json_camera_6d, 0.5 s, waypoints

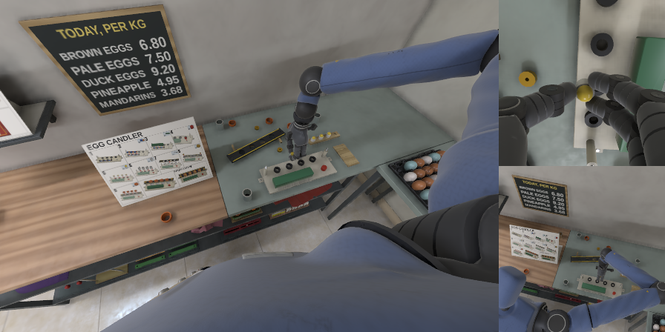R 206 -63 883, 1 55 83, 33 79 -52, 10, tips 0 -17 175, 15 16 177, -15 16 177. Base. Head -14 56. Camera 791, 0 -55 -83
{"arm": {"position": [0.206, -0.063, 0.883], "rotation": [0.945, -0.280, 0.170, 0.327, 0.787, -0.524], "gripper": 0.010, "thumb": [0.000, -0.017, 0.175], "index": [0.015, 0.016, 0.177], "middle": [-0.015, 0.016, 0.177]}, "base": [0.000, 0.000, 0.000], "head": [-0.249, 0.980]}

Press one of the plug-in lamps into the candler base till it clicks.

{"arm": {"position": [0.136, -0.013, 0.872], "rotation": [0.945, -0.276, 0.176, 0.327, 0.784, -0.527], "gripper": 0.000, "thumb": [0.000, -0.005, 0.170], "index": [0.015, 0.005, 0.174], "middle": [-0.015, 0.006, 0.174]}, "base": [0.000, 0.000, 0.000], "head": [-0.248, 0.980]}
